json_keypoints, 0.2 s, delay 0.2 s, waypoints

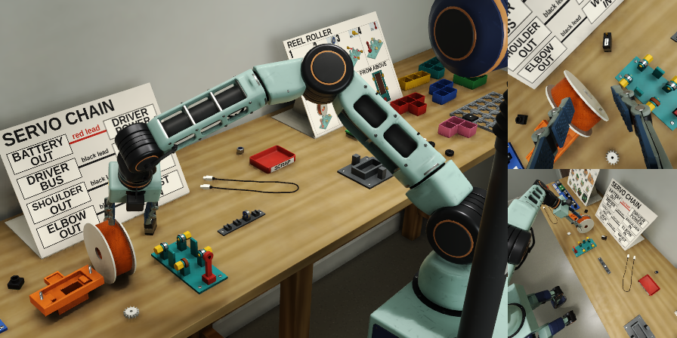R 612 301 168, 49 -21 -85, -54 -83 -11, 60. Camera -405 972 995, 60 -61 -51, -71 -70 0
{"arm": {"points": [553.1, 325.2, 269.9, 633.5, 334.0, 172.6, 589.9, 267.0, 163.7]}}

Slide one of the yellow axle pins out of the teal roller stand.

{"arm": {"points": [552.1, 308.5, 272.7, 620.4, 306.2, 167.8, 567.4, 259.7, 158.4]}}
